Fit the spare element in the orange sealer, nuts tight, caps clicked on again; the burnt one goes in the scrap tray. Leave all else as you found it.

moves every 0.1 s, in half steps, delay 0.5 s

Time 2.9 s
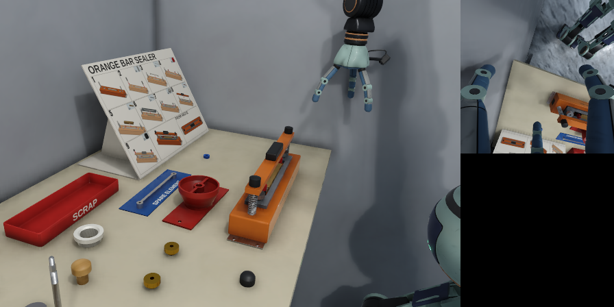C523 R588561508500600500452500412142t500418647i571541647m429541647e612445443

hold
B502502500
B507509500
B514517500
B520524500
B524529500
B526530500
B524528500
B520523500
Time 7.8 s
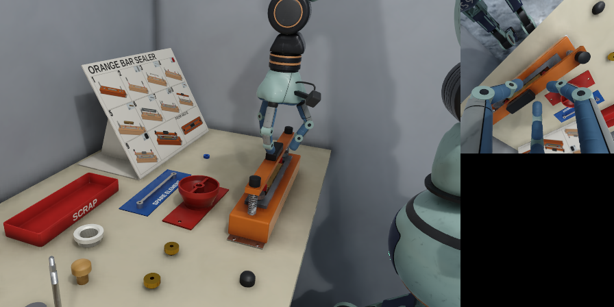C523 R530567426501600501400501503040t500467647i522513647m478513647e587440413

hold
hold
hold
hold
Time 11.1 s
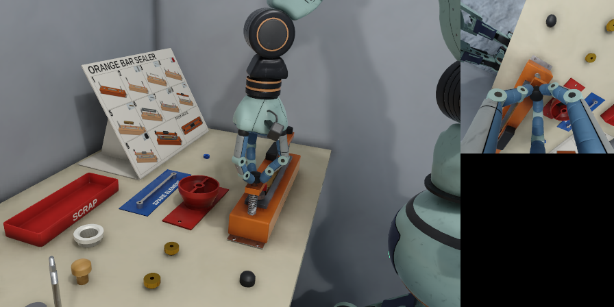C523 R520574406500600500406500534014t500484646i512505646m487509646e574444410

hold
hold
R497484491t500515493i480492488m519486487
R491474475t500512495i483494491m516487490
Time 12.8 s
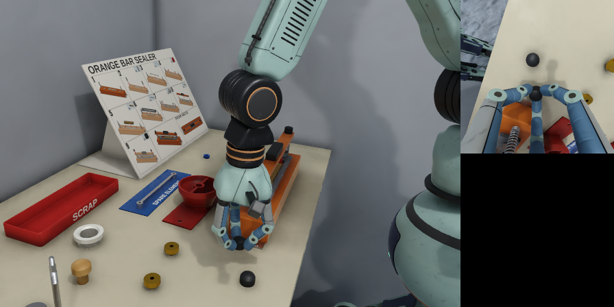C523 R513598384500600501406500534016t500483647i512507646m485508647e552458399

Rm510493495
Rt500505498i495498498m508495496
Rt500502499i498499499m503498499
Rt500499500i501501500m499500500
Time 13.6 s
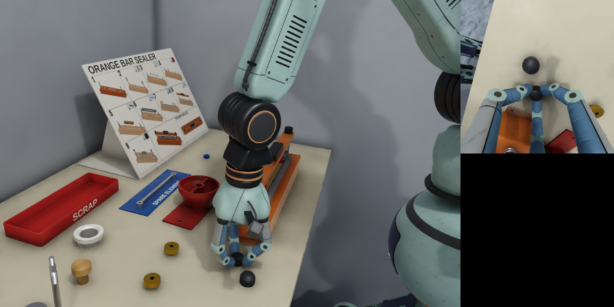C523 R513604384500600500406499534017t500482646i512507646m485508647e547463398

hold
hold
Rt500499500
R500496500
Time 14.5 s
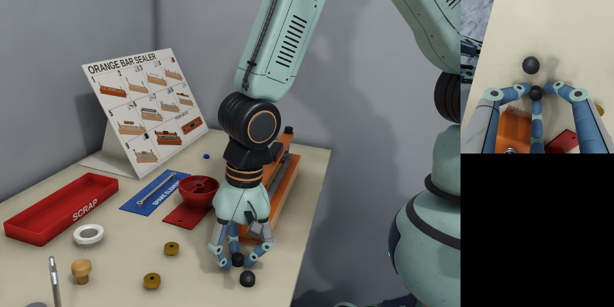C523 R513604384500600500406499534028t500478647i519511646m480511647e547463398

R518412547
R524430568
R529446583
R532460593
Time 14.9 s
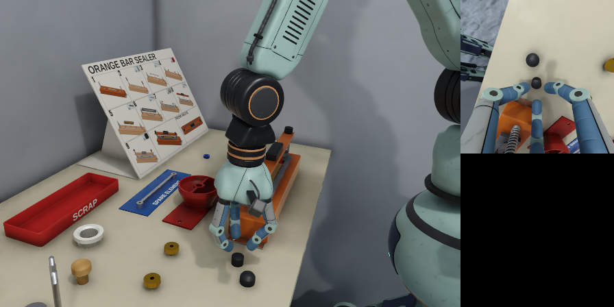C523 R513593384499600500406499533029t500477647i519511646m480511647e555456400

R536470596
R534480598
R536486602
R536492602
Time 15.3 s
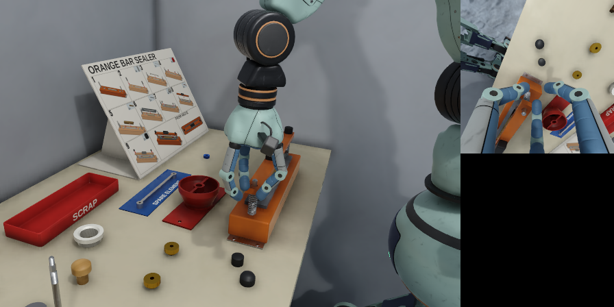C523 R516574394499600500406499533029t500477647i519511646m480511647e572445406

R535496600
R536500604
R536504602
R536506602501500497500
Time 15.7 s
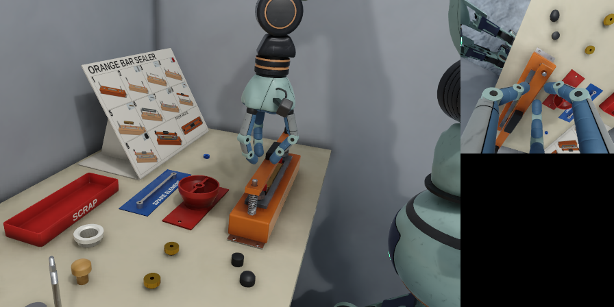C523 R523566415499600499406499533029t500477647i519511646m480511647e584441411

R536508604
R536510604502500499500
R536512602
R536514602
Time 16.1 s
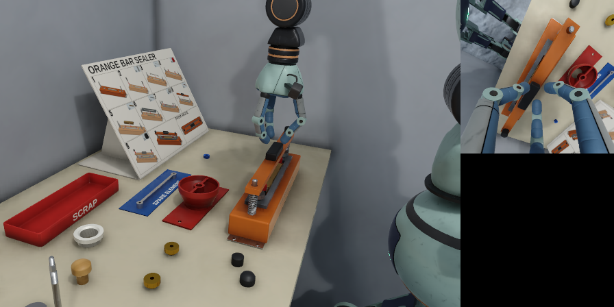C523 R531565437499600499406499533029t500477647i519511646m480511647e588440414

R534516598
R528514581
R522512562
R512508534
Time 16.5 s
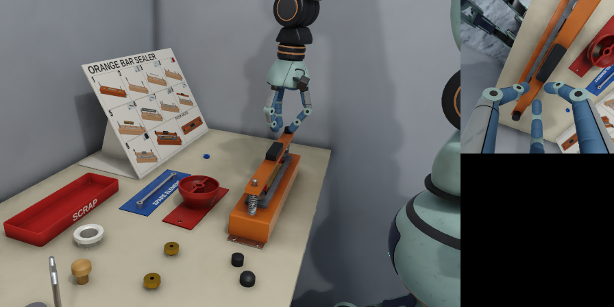C523 R539566459499600499406500533029t500477647i519511646m480511647e585442420

hold
hold
hold
hold
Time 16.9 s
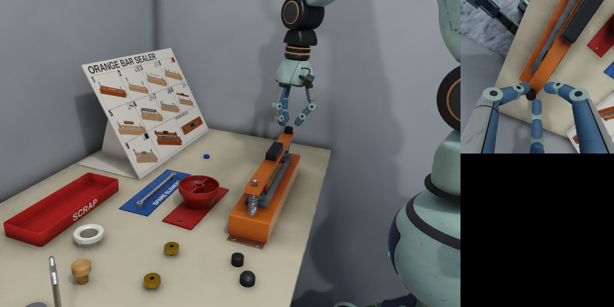C523 R546569480499600499406500533029t500477647i519511646m480511647e582445430

R501514504
R500526506
R499530504
R500526500
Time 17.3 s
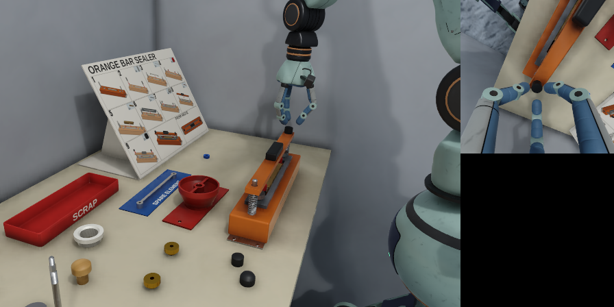C523 R547570484500600500406500533029t500477647i519511646m480511647e581447432

R500514500
R500504500
hold
hold
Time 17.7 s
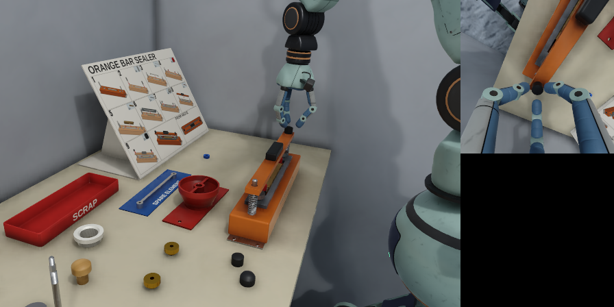C523 R547573485500600500406500533029t500477647i519511646m480511647e580448434

Rt500505500i497498500m506497499
hold
Rt500505500i497498501
Rt500505500i496498500m505498500
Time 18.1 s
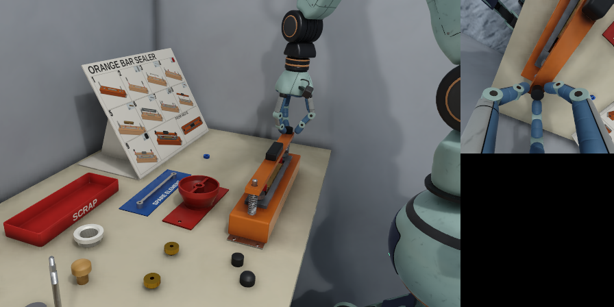C523 R547576485500600500406500533029t500477647i519511646m480511647e579449436

Rt500505500i496498500m500501500
Rt500501499i498499499m502500499
Rt500511494i486492492m515492491
Rt500519489i476486484m525485483
Rt500520489i475486483m525485483
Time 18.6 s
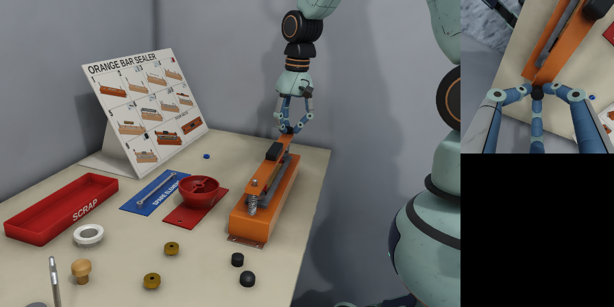C523 R547576485500600500406500533020t500482647i516509647m485508647e579449436

hold
hold
R498494501i477487484
R496492501
R496490501500500500500t500520489i475486482m525485482
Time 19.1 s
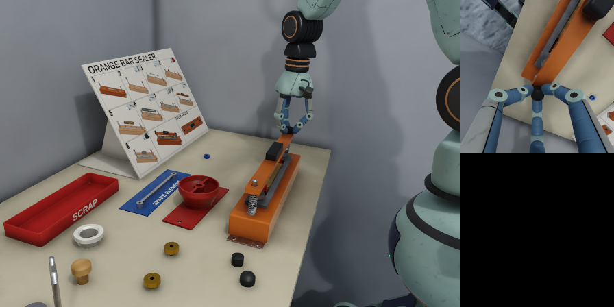C523 R547577485500600500406500533015t500485646i514508646m486508646e579449436

R498492501t500523487i472485480m528485480
R498492501t500525485i470483477m531484476
R498492501t500526484i470481475m533484475
R498490501
R500490500m533485475
R500492500
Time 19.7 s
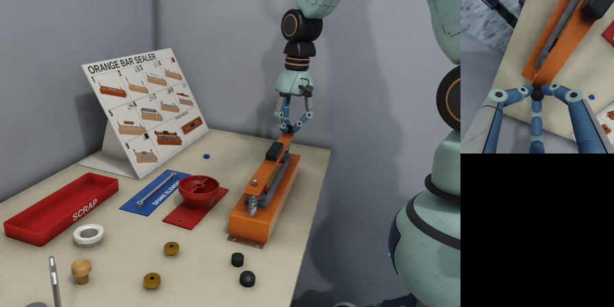C523 R547575485500600500406500533015t500484646i513508646m486506646e579449436

hold
hold
hold
hold
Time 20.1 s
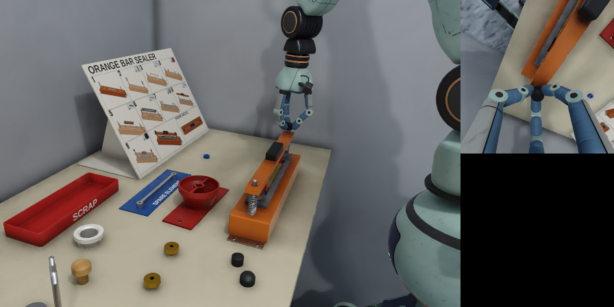C523 R547574485500600500406500533014t500485646i513508645m486505645e579448435

R507488508t500521488i475482481m528489481
R514480521t500518490i480484485m524491485
R526502539t500515492i482486488m521493488
R535534558t500513493i484488490m519494490
R537558563t500512494i485489491m516494491
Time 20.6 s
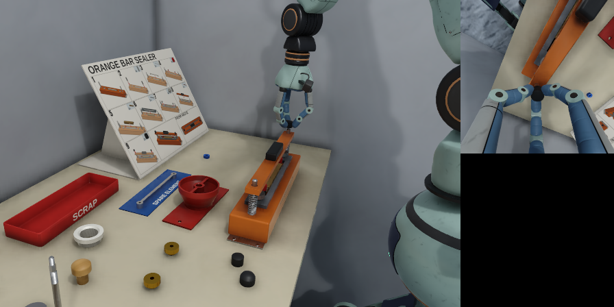C523 R547573485500600500406500533014t500485646i513508645m486506645e580448434

R537572557t500511495i485491492m514493493
R528582545i485492492m512493493
R521588535t500510495i485493492
R514588521i485494492m511493494
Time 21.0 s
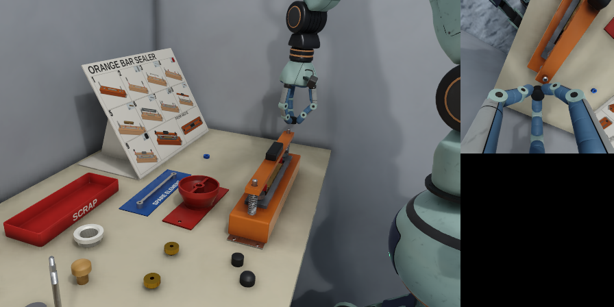C523 R551572491500600500406500533015t500485646i515508646m487507646e581448436

R507578508i486494493m510493494
R503554501t500509496
R499532498
R499514498t500508497i489494495m509495496
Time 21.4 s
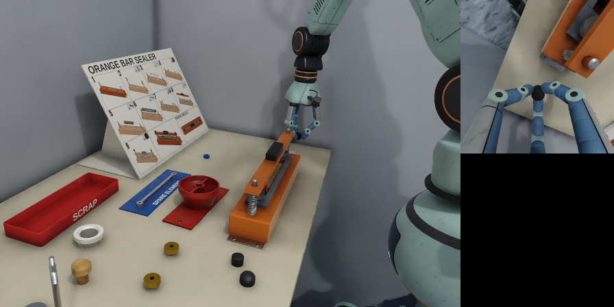C523 R558589503500600499406500533016t500484646i516507646m488509646e578457450

Rt500506498i491495496m507496497
R500500500t500506497
hold
Rt500505498i493496497m505497498
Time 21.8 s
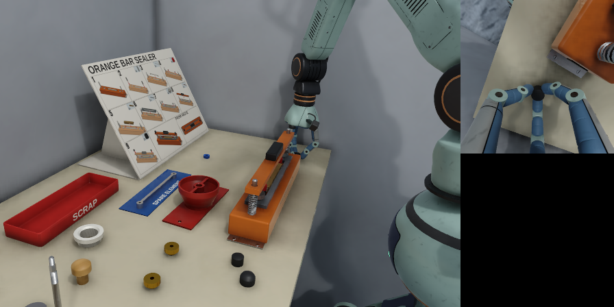C523 R559604505500600500406500533016t500484646i515508646m487508646e574467461

Rt500502499i498499499m502499499
Rt500499500i501501500m499501500
Rt500497500i503502500m497502500
Rt500495500i504502500m496502500
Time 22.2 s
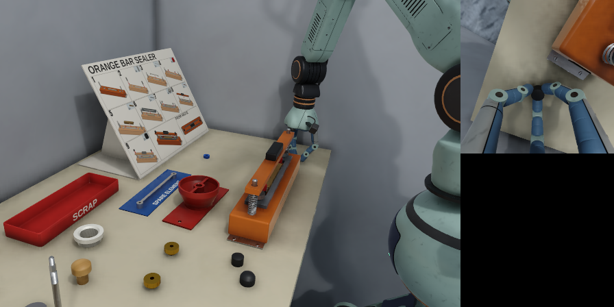C523 R559605505500600500406500533017t500484646i515508647m487508646e574468461

Rt500483500i514508500m486508500
Rt500485500i512507500
Rt500490500
hold
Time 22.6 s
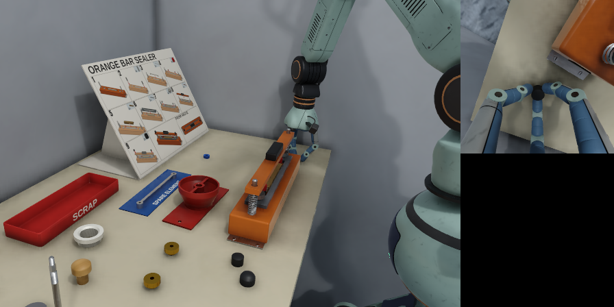C523 R559605505500600500406500533020t500483647i516509647m485509647e574468461

Ri501501500
hold
hold
R500496500
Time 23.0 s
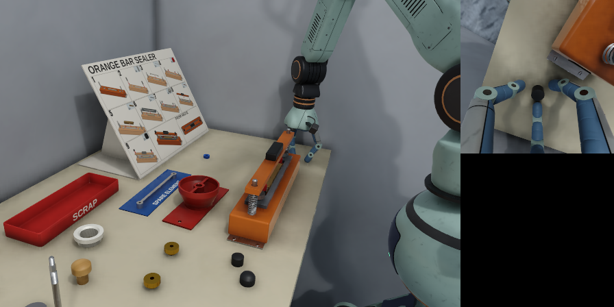C523 R559605505500600500406500533048t500467647i528515647m474516647e574468461

R500472500
R500442500
R499418496
R495404491
R488402477
R480410460
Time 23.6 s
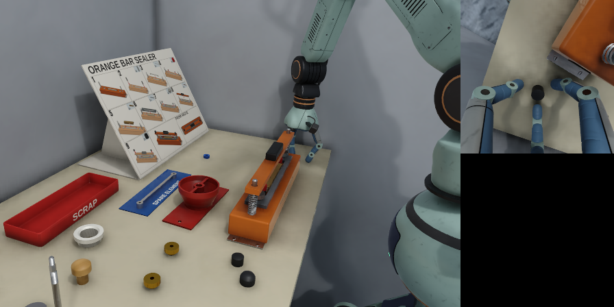C523 R559604505500600500406500533052t500466647i530517647m471517647e574468461

R473422442
R467436429
R462454420
R456466411
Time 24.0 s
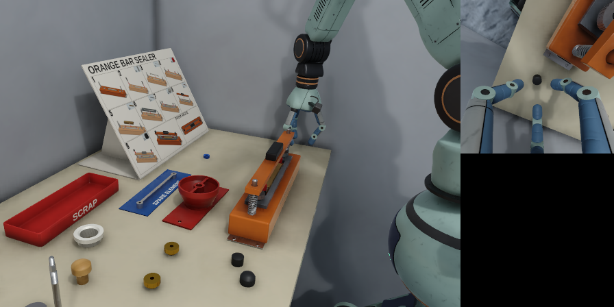C523 R559588504500600500406500533052t500466647i530517647m471517647e578458452

R455480408
R454488406
R454496406
R455504408
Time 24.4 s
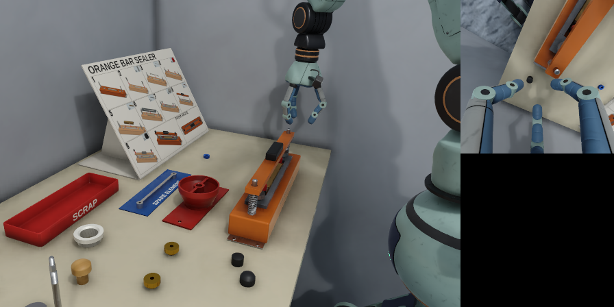C523 R553570492500600501406500533052t500466647i530517647m471517647e582448436

R455512408
R459520413
R469526435
R479534457
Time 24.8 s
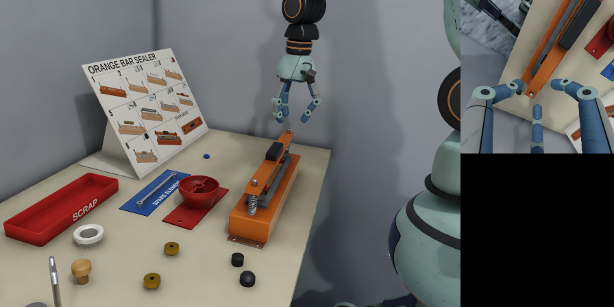C523 R544565472500600501406500533052t500466647i530517647m471517647e585443423

R489548481
R498558494500500500500
R501550497
R499532498
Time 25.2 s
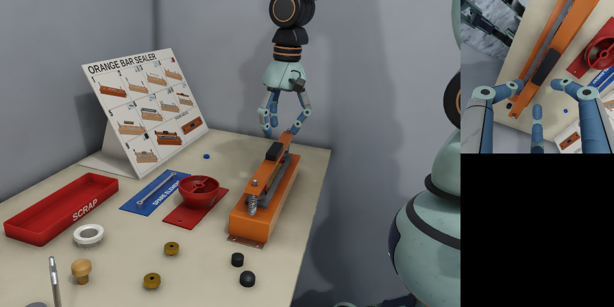C523 R534567452500600501406500533052t500466647i530517647m471517647e585442418

R500514500
hold
hold
R500500500
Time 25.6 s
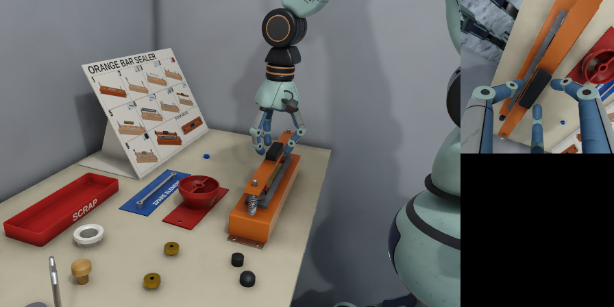C523 R532577446501600500406500533052t500466647i530517647m471517647e578445421

hold
hold
Rt500504502i495497500m504497500
hold
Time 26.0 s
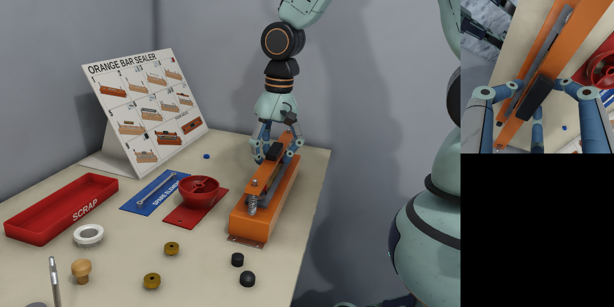C523 R532581446500600500406500533052t500466647i530517647m471517647e574446422

Rt500504502i495497500m504497500
Rt500507500i496498500m504498500
Rt500508499i495498499
Rt500509499i494497499m503498500
Rt500509498i494496498m503497499
Rt500510498i495495498m504495499
Rt500512496i497494498m505494498
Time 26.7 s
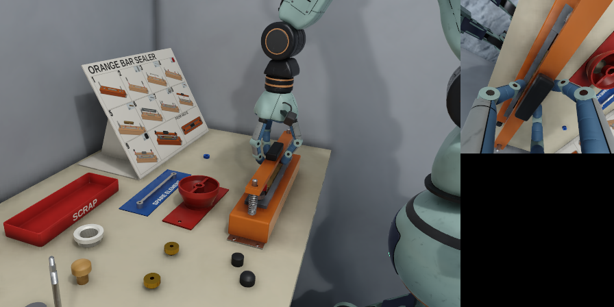C523 R532581446500600500406500533043t500470649i525514647m474515647e574446422

Rt500513495i499492498m505492498
Rt500514494i500493498
hold
hold
